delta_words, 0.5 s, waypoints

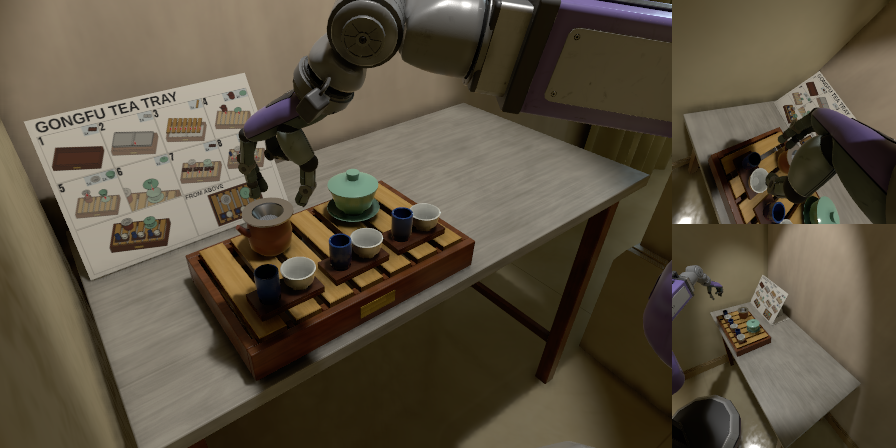R -80 298 493, 0 100 0, -90 0 44, 47, tips 15 17 122, 23 78 123, 6 78 123, -8 31 78, -18 32 70. Base. Camera 575, -2 58 82, 100 3 0

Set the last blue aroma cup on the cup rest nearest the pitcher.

done
